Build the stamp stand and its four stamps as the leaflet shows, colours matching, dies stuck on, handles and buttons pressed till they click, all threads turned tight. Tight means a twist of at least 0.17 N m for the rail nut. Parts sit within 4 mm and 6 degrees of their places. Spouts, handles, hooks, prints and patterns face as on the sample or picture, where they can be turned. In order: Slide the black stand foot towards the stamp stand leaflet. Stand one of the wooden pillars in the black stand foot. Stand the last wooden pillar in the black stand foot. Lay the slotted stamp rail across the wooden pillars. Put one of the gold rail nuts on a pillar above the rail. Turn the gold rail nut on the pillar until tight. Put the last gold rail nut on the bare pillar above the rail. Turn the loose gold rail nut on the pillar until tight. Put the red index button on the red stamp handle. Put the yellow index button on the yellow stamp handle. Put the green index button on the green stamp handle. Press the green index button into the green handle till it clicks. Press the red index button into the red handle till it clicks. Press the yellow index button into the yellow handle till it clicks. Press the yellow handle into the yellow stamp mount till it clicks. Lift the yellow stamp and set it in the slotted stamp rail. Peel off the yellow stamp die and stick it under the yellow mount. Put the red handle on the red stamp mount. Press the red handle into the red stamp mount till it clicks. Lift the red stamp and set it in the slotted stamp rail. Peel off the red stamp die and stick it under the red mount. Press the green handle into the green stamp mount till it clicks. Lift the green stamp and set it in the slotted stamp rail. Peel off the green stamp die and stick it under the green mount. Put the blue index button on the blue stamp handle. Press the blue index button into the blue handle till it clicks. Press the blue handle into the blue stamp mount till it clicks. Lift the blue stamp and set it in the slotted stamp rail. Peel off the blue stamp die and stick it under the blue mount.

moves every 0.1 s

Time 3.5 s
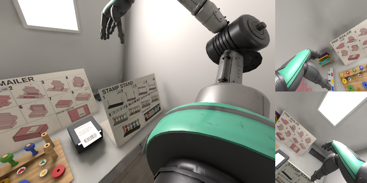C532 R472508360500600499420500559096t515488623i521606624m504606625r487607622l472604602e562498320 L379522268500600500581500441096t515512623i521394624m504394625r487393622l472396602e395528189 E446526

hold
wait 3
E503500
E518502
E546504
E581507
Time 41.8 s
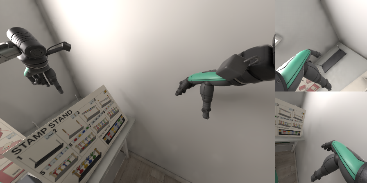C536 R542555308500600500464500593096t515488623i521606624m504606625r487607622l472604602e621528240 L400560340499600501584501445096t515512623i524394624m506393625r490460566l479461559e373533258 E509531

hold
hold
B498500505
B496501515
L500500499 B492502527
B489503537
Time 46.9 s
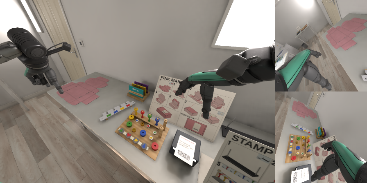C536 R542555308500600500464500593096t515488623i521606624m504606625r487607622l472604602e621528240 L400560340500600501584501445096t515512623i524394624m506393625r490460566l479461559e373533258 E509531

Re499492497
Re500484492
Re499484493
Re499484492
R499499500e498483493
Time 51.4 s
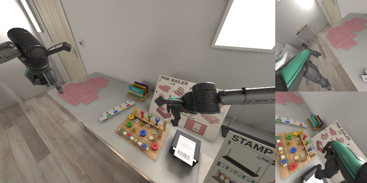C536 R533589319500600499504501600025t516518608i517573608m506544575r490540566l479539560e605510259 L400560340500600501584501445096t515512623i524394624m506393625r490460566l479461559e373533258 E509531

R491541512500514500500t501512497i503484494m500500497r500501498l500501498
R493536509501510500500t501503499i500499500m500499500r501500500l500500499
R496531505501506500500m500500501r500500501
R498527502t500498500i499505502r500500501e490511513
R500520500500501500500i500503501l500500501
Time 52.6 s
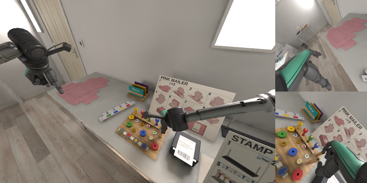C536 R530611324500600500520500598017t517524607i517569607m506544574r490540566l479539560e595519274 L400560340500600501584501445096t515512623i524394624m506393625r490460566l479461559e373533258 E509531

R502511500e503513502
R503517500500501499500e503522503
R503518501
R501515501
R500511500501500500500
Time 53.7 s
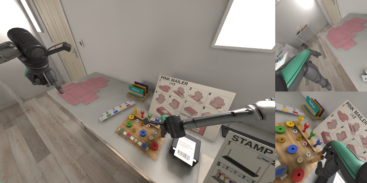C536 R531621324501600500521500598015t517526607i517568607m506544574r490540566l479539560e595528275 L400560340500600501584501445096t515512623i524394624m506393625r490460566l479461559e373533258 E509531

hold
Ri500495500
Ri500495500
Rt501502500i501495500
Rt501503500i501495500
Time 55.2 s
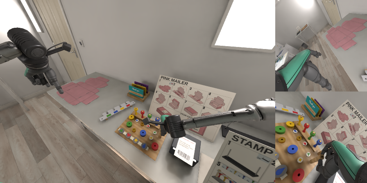C536 R531620324501600500521500598004t518532606i518560608m506544567r490540560l479539554e595528275 L400560340500600501584501445096t515512623i524394624m506393625r490460566l479461559e373533258 E509531

R500486500m500500497r500501498l500501499
R500478501
R501471501e505483493
R503461503m500501499r499501499l500501499e505477489
R505454506e508474485
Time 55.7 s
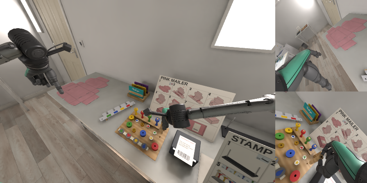C536 R532605325501600500521499598005t518532606i518560608m506544564r490541558l479541553e597521272 L400560340500600501584501445096t515512623i524394624m506393625r490460566l479461559e373533258 E509531

R511455506
R518458505
R530468503500501500500
R540477501500502500500
R549485499500503500500e528503462
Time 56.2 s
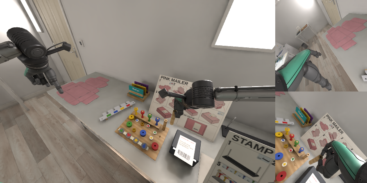C536 R546588326500600500523500597005t518532606i518560608m506545564r490542558l478541553e608514258 L400560340500600501584500445096t515512623i524394624m506393625r490460566l479461559e373533258 E509531

R553489499500504499500
R555491498500504499500e527521460
R555492498500503499500e525523458
R556492498500503500500
R555492499500504500500
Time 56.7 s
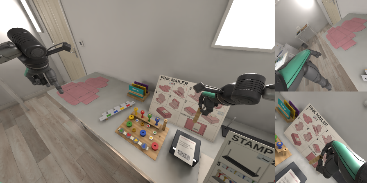C536 R575583325500600500529500596005t518532606i518560608m506545564r490542558l478541553e621523237 L400560340500600501584500445096t515512623i524394624m506393625r490460566l479461559e373533258 E509531

R555490499500504499500
R555491498500503499500
R555492497500504499500
R555493495500504499500
R555494494500505500500
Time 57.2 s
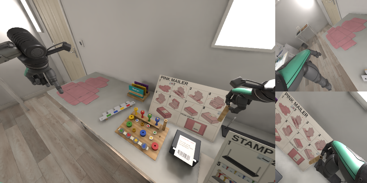C536 R604579323501600500535500594005t518532606i518560608m506545564r490542558l478541553e625532221 L400560340500600501584501445096t515512623i524394624m506393625r490460566l479461559e373533258 E509531

R555494493500505500500
R554495492500506499500
R554496490500506499500
R553498488500506499500
R553499487500506500500
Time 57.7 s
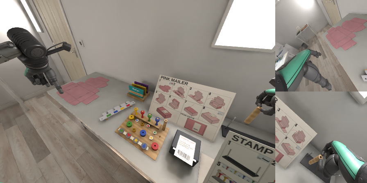C536 R632578318501600500544500590005t518532606i518560608m506545564r490542558l478541553e625538212 L400560340500600501584501445096t515512623i524394624m506393625r490460566l479461559e373533258 E509531

R553499486501507500500
R553500484501508499500
R553501483500508499500
R553502483500508499500
R553501483500508500500
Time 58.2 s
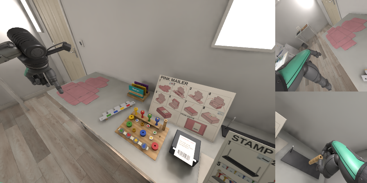C536 R660578309501600500556499583005t518532606i518560608m506545564r490542558l478541553e624540207 L400560340500600501584501445096t515512623i524394624m506393625r490460566l479461559e373533258 E509531

R552502482500508500500
R552501482500508499500
R551501483500508499500
R545501485500507499500
R538501487500506500500
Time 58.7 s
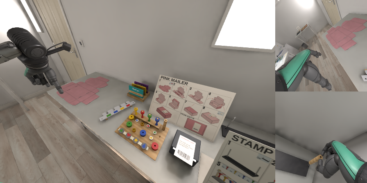C536 R685579300500600500567500574005t518532606i518560608m506545564r490542558l478541553e624539210 L400560340500600501584501445096t515512623i524394624m506393625r490460566l479461559e373533258 E509531

R526501492500504499500
R516500495500503499500
R507500498
R502499499
hold
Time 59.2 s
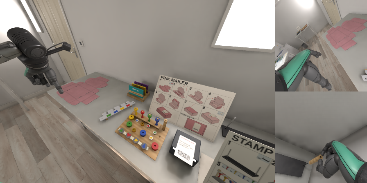C536 R691579298501600500569499572005t518532606i518560608m506545564r490542558l478541553e625537212 L400560340500600501584501445096t515512623i524394624m506393625r490460566l479461559e373533258 E509531

hold
hold
R503499499502500500500
R507499498503500501500
R508499498503500502500
R507499499503500501500
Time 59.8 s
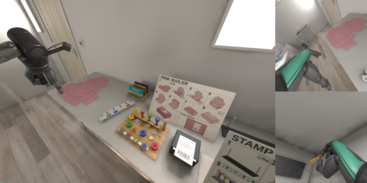C536 R693579298499600503569498572005t518532606i518560608m506545564r490542558l478541553e625537213 L400560340500600501584501445096t515512623i524394624m506393625r490460566l479461559e373533258 E509531

R504499499
hold
hold
hold
hold
R499505500t500503498i501495498r500501499
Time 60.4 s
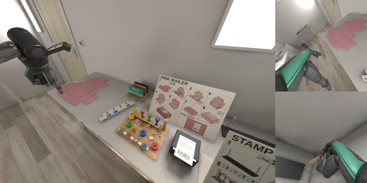C536 R694579298499600505569497572005t518532606i518560608m506545564r490542558l478541553e625537212 L400560340500600501584501445096t515512623i524394624m506393625r490460566l479461559e373533258 E509531

R497512500499500501500i501494498l500501499
R496519500m500500499r500501498
R496522501
R497519500
R499513500
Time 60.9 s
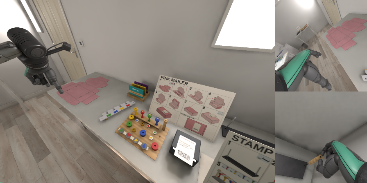C536 R693588298499600504569498572005t518532606i519559608m506545563r490543556l478542551e625538212 L400560340500600501584501445096t515512623i524394624m506393625r490460566l479461559e373533258 E509531

R500508500
R501506500
R501504500
hold
hold
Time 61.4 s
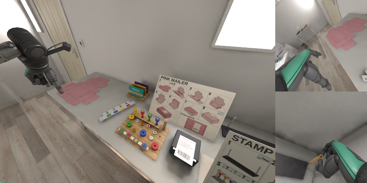C536 R693590298499600504569498572005t518532606i519559608m506545563r490543556l478542551e625538212 L400560340500600501584501445096t515512623i524394624m506393625r490460566l479461559e373533258 E509531

hold
hold
R500503500
R500505500
hold
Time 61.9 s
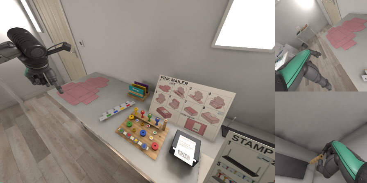C536 R693591298499600504569498572005t518532606i519559608m506545563r490543556l478542551e625538212 L400560340500600501584501445096t515512623i524394624m506393625r490460566l479461559e373533258 E509531

hold
hold
R501499499
R501497500
R500497500
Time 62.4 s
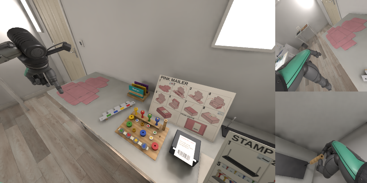C536 R693591298499600504569498572005t518532606i519559608m506545563r490543556l478542551e625538212 L400560340500600501584501445096t515512623i524394624m506393625r490460566l479461559e373533258 E509531

hold
hold
hold
hold
R500500500501500500500
R499500500502500501500
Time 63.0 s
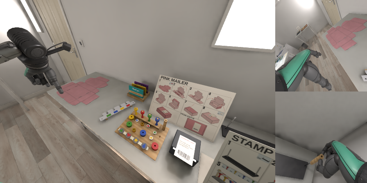C536 R693591298499600505569497572005t518532606i519559608m506545563r490543556l478542551e625539212 L400560340500600501584501445096t515512623i524394624m506393625r490460566l479461559e373533258 E509531

R498500499502500501500
R498500499502500500500
R499502500502500500500
R500504500
R500504500
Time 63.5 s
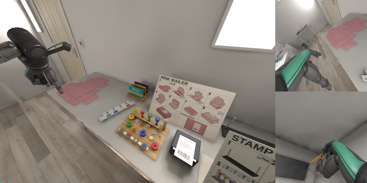C536 R693591298498600508569496572005t518533606i519559608m506545563r490543556l478542551e625539210 L400560340500600501584501445096t515512623i524394624m506393625r490460566l479461559e373533258 E509531

hold
hold
R501502499
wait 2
R501499499
R501497499
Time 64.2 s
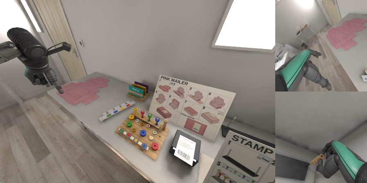C536 R693591298498600508569496572005t518533606i519559608m506545563r490543556l478542551e625539210 L400560340500600501584501445096t515512623i524394624m506393625r490460566l479461559e373533258 E509531

R500497500
Rt500502499i501494496l500500499
hold
hold
hold
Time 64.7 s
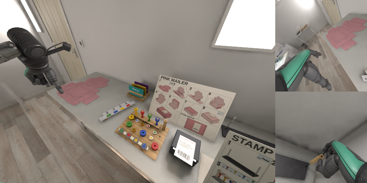C536 R692591298498600508569496572005t518532607i519559608m506545563r490543556l478542551e625539210 L400560340500600501584501445096t515512623i524394624m506393625r490460566l479461559e373533258 E509531

R502501500
R502502500500500499500
R501503500
R500503500
R500503500
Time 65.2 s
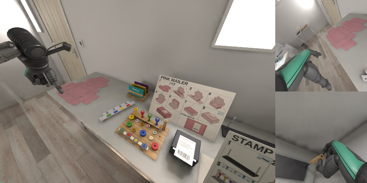C536 R693591298499600508569495572005t518532606i519559607m506545563r490543556l478542551e625539211 L400560340500600501584501445096t515512623i524394624m506393625r490460566l479461559e373533258 E509531

hold
hold
hold
R501499499
R501497499
R500497500
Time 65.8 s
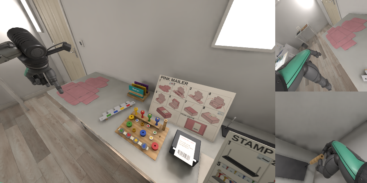C536 R693591298499600508569495572005t518532607i519559607m506545563r490543556l478542551e625539211 L400560340500600501584501445096t515512623i524394624m506393625r490460566l479461559e373533258 E509531

hold
hold
hold
hold
R499499500499500500500
R498499499499500499500
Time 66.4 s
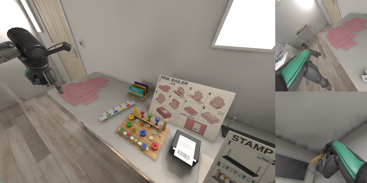C536 R693591298499600507569496572005t518532607i519559607m506545563r490543556l478542551e624539211 L400560340500600501584501445096t515512623i524394624m506393625r490460566l479461559e373533258 E509531

R497500500499500499500
R498501500499500499500
R498503500
R499504500
hold
